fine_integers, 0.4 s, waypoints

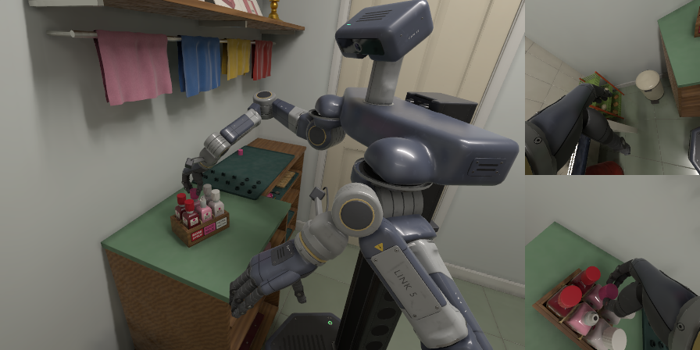R 541 -256 165, 0 0 -100, 82 -58 0, 24, tips 15 26 124, 24 65 124, 6 65 124, -10 43 55, -22 42 50. L 293 294 264, 0 0 -100, -100 0 0, 96, tips 15 12 123, 21 -106 124, 4 -106 125, -13 -107 122, -28 -104 102. Base. Camera 336 617 678, -5 -89 -45, -100 4 4
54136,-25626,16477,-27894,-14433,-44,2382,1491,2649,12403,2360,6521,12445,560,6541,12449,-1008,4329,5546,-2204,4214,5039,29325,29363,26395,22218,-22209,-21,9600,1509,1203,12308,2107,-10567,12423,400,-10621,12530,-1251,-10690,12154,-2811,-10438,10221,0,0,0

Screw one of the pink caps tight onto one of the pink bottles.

54126,-25675,16448,-31360,-1997,4,876,1741,4942,11695,2199,5453,12096,541,5397,11990,-1021,4356,5535,-2166,4214,5032,29269,29343,26431,22195,-22187,-11,9600,1509,1203,12308,2107,-10566,12423,400,-10620,12530,-1251,-10690,12154,-2811,-10438,10221,16,29,1
